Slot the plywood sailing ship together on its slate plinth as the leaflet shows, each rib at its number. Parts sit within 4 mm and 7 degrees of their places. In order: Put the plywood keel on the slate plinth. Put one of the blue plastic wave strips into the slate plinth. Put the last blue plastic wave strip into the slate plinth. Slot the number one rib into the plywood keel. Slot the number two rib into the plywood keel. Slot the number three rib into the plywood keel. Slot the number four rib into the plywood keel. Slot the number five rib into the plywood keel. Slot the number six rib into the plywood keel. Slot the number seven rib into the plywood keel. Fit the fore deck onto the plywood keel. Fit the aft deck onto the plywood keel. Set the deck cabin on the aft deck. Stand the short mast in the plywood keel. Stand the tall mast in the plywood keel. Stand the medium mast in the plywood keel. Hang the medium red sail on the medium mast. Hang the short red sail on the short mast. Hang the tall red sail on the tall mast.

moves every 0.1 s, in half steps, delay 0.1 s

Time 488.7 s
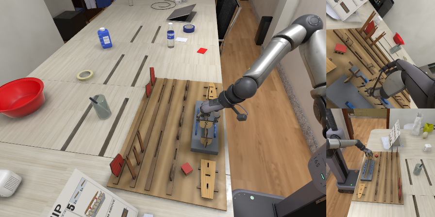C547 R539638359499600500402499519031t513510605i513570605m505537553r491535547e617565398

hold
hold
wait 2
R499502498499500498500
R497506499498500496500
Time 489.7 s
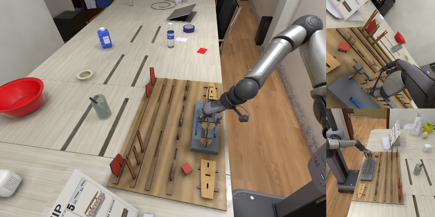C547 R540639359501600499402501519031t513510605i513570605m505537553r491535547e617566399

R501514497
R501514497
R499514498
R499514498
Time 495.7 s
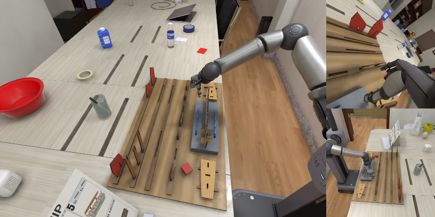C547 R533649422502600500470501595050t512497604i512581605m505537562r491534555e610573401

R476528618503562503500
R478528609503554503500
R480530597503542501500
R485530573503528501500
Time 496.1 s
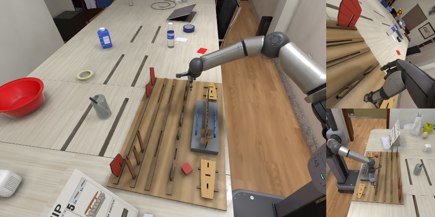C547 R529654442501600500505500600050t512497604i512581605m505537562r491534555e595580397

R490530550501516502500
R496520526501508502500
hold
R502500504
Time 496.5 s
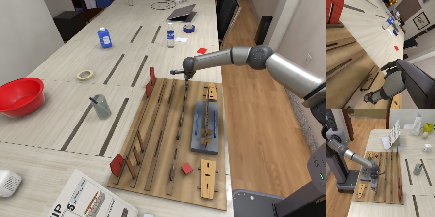C547 R527659452501600500518500598050t512497604i512581605m505537562r491534555e586589394

hold
hold
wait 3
R503496497
hold
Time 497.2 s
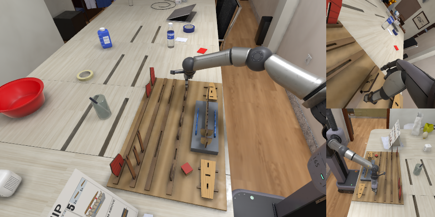C547 R527659453500600500518500598050t512497604i512581605m505537562r491534555e586590394

hold
hold
hold
R502506499t500510500i500492500
R502514499501502502500t500503501i500498501
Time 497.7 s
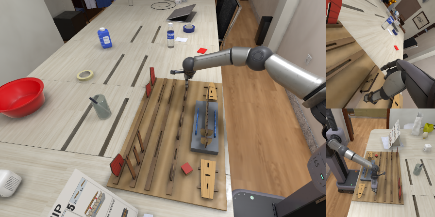C547 R527659452500600500518500598050t512497604i512581605m505537562r491534555e586590394

R502520499t501507501i501495501m500500499r500500499
R501518497t500504500i500498500m500500501r500500501
R501512497t500502499i500492499m500500501
Rt500502499i500494499r500500501
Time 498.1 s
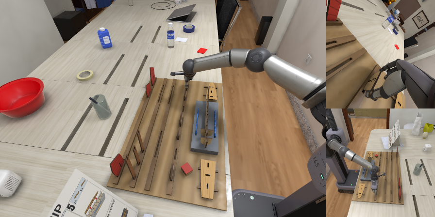C547 R527662453500600500519500598039t513505605i512575606m505537562r491534555e586591394

Rt500503500i500499500
Rt500502500m500500499
Rt500506500i500496500m500500498r500500498
Rt501509500i501489499m500500497
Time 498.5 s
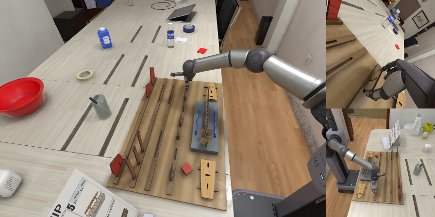C547 R527663453500600500519500598037t512505604i512573606m505537563r491534556e585592394

Rt501510500i501488499m500500497r500500497
Rt500512500i501488499m500500497
R501488497t500513499i501488499m500500497r500500498
R501468497500498500500r500500498e512488508
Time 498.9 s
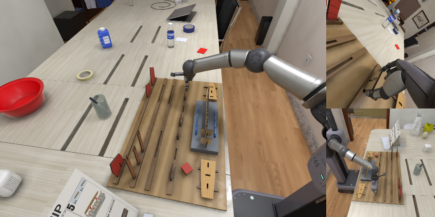C547 R527663453500600500519500598035t513506605i512571605m505537559r491534553e585592394

R503442497500492500500m500500497r500500498
R502420495500484500500
R503410486500476500500m500500498r500500498
R505414476500470500500m500500498r500500498
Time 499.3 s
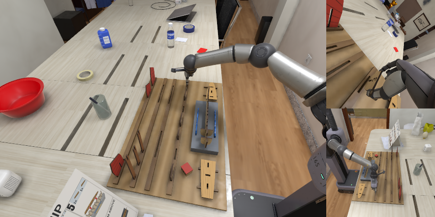C547 R527654452500600500514500599035t513506604i513571605m505537556r492534551e589587396

R509426455500462500500
R515438431500452500500m500501498r500501498
R518452404500442500500e600458526
R521466383500436500500e602476527
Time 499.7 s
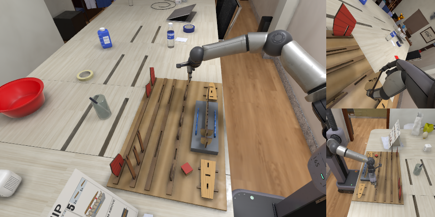C547 R529642445500600500491500600035t513506604i513571605m505537554r491535548e599577398

R522480370500432500500e600494526
R521488363500430500500t501513499r500501499e590506523
R522490361500430500500e580516521
R522492361499430498500e570524518
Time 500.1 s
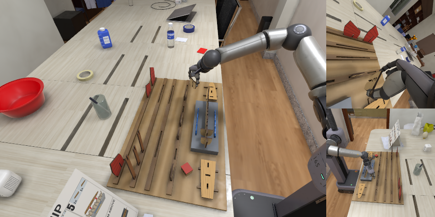C547 R532639425500600501455499589035t513507604i513571605m505538553r491536547e615574403

R522492361499430498500e560542520
R522492361499428498500e553568523
R521492363498430501500e542584524
R523492367498430501500e534580518
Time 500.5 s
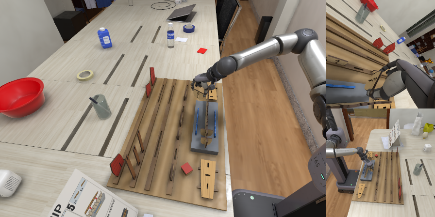C547 R536638402500600500424500565035t513507604i513571605m505538553r491536547e626580406

R522492376500436500500e518564512
R520492388500444500500e509542507
R517494400500454500500e499518503
R515496407500462500500
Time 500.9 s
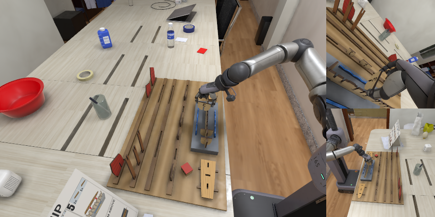C547 R540637383500600501406500534035t513507604i513571605m505538553r491536547e630591409

R513502421499472498500
R510508442
R506510463497492499500
R503508481498496501500
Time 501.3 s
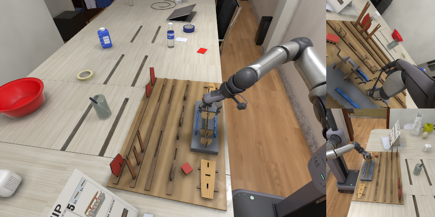C547 R542637371500600500402500520035t513507604i513571605m505538553r491536547e628589408

hold
hold
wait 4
R497500499
hold
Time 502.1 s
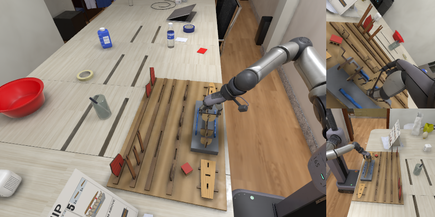C547 R542638369500600500402500519035t513507604i513571605m505538553r491536547e628589408

hold
hold
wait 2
R499500498501500497500
R499504498
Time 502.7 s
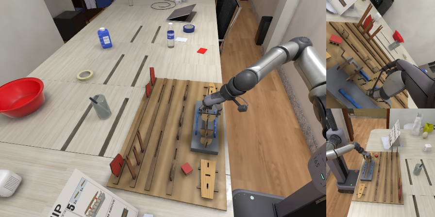C547 R542638369500600500402500519035t513507604i513571605m505538553r491536547e627589408

R499508498
R499512498
R500514500
R500514500
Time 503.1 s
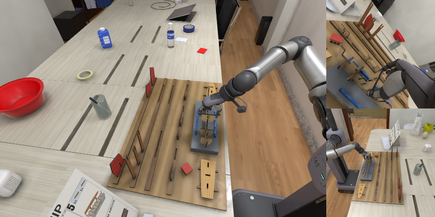C547 R542640369501600500402501519035t513507604i513571605m505538553r491536547e627588408

R501514497
R501514497
R499514498
R499514498
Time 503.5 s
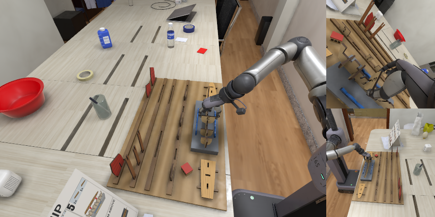C547 R542642370501600500402501519035t513507604i513571605m505538553r491536547e626589408

R499514498
R501514497
R501514497
R499514498
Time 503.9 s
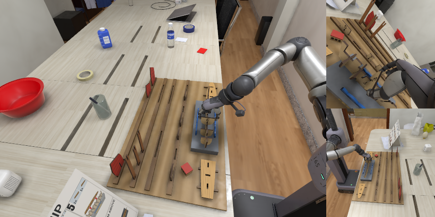C547 R542645370501600500402501519035t513507604i513571605m505538553r491536547e626589408

R499514498
R499514498
R499514498
R499514498
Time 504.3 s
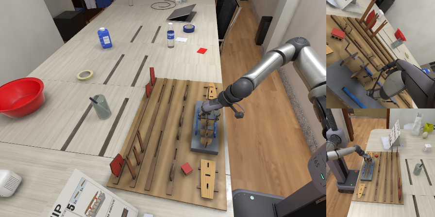C547 R542647369501600500402501519035t513507604i513571605m505538553r491536547e625589408

R500514500
R500514500
R502514499500502500500
R501514497
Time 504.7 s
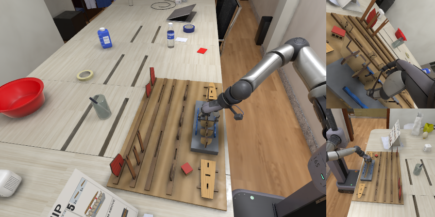C547 R542650370501600500402501519035t513507604i513571605m505538553r491536547e625590408

R499512498
hold
hold
hold
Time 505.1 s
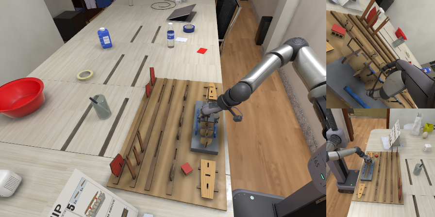C547 R542651370501600500402501520035t513507604i513571605m505538553r491536547e624589408

Rt501511500i501489500
R501498497t500505500i500495500
Rt500499500i500501500
Rt500498500i500502500
R499498498t500497500i500503500
Rt500496500i500503500
Rt500492500i500508500m500499503r500499503
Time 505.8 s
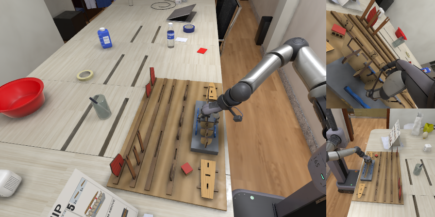C547 R542651370501600500402501520039t513504604i513574605m505538553r491536547e624589408

Rm500499506r500499504
Rm500498506r500499504
Rt500499500m500500505r500499505
R500494500500504500500t500498500i500502500m500500504r500499504
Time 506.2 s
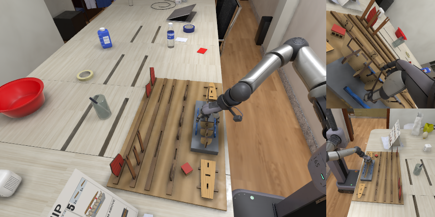C547 R542651370501600500402501520050t513497604i512582605m505536558r492535551e624589408

R500484500500512500500r500499504
R497476499500524500500
R496472500500536500500
R490472502500546500500
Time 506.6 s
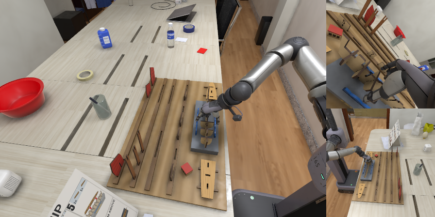C547 R542649370501600500403501525053t513495604i512584605m505536562r492534555e624588408

R487474505500556500500
R480476510503564501500
R475482513503568501500
R471490514503568501500
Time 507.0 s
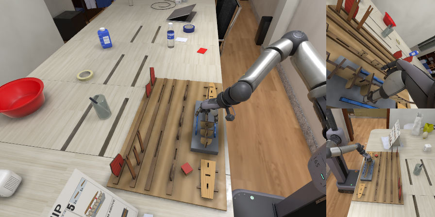C547 R540645371501600499415501552053t513495604i512584605m505536562r492533556e616580405

R469498515500568500500
R470504517500568500500e427478465
R472508516500568500500e429486465
R472510516503568501500e431492464
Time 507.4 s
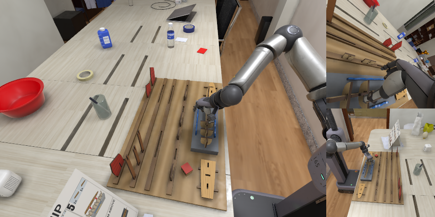C547 R535645374501600499441501581053t513495604i512584605m505536562r492533556e605573399

R473512513503568501500e432498461
R473514513503568501500
R473516513500568500500
R475516513500564500500
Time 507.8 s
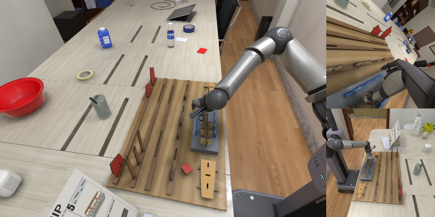C547 R530647377501600500476500597053t513495604i512584605m505536562r492533556e593573393

R477514512500558500500
R474518515502546499500
R464524522502532499500
R453534528500520500500e459534480
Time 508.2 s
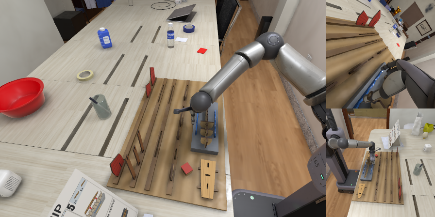C547 R526650379501600500510500600053t513495604i512584605m505536562r492533556e585574387

R445540534501510502500e460542482
R448542530
R460538523
R475528513
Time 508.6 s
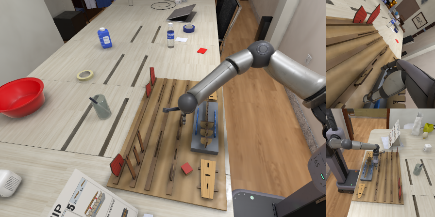C547 R518656384501600500519500598053t513495604i512584605m505536562r492533556e578580384

hold
R496504502
hold
hold
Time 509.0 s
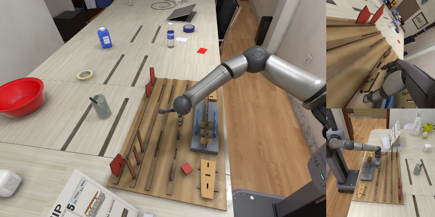C547 R514660386501600500518500598053t513495604i512584605m505536562r492533556e576583382

hold
hold
hold
R503496497
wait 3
R501512497t500505500i500496500
R501524497500502500500t500513500i500488500
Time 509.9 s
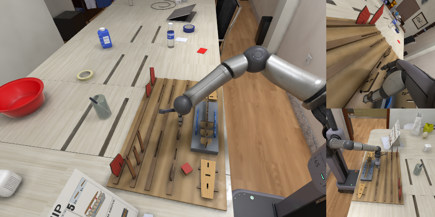C547 R515659386500600500518500598052t513495604i512583605m505536562r492533556e576583382

R501524497
Rt500504500i500498500
Rt500507500i501494500m500500498r500500498
Rt500511500i501490500m500500497
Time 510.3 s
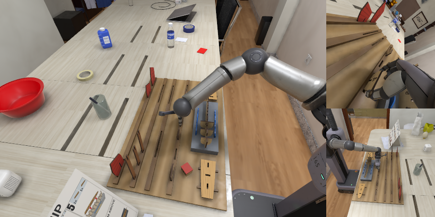C547 R515663386500600500519500598039t513504604i512575605m505536562r492533556e575584382

Rr500500497
Rt500513500i500489500m500500497
Rm500500497r500500498
Ri500489500r500500498
Rt501512499m500500497r500500498
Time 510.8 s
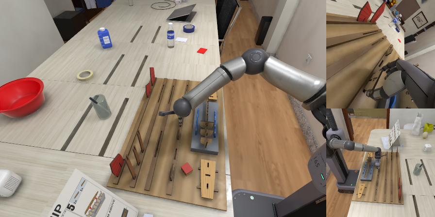C547 R515663386500600500519500598037t512506605i512574605m505537557r492534552e575585382

hold
R502488499m500500498r500500498
R502470499
R507448497i501488500m500501498r500501498
R513428495e525466513
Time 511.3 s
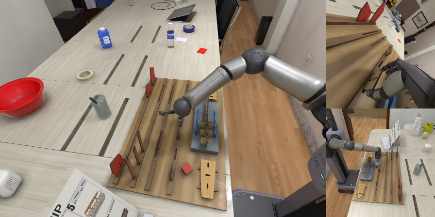C547 R515662386501600500519500598036t513506604i512574605m505537555r492534549e575584382

R521426493500496500500
R523438493500490500500
R521456493500480500500r500501499
R518470492500468500500
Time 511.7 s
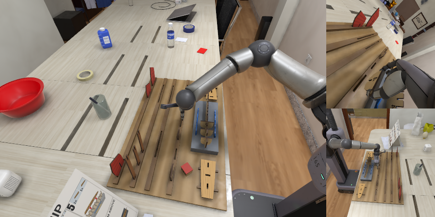C547 R517651386500600500517500599037t513506604i512574605m505538553r492535548e580578384

R517478493500456500500
R518480492500446500500e551486535
R521482493500438500500
R523482493500434500500
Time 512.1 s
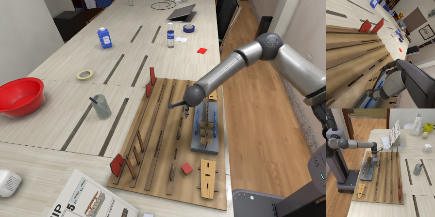C547 R520647385500600500495500600037t513506604i512574605m505538553r492535547e586574389

R523482493500432500500
R523482493500432500500
R525484492500432500500
R525486492500430500500e578522546
